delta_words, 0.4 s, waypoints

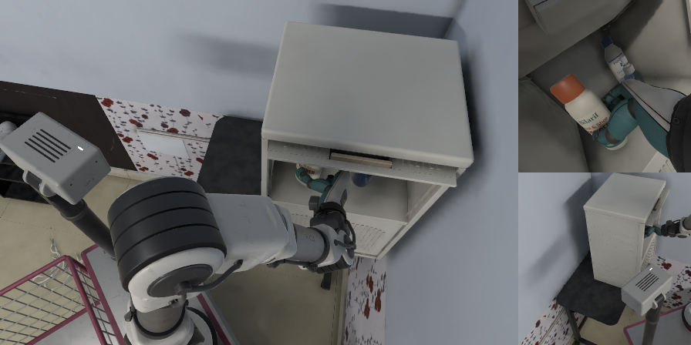R 127 725 441, -46 41 79, 86 0 51, 44, tips 16 16 125, 24 75 125, 7 75 125, -10 43 56. Camera 1813, 0 86 50, 100 0 0

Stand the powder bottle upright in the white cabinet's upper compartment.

R right 22 up 5 near 47 open 38t499482500i500519500m500519500r500498509
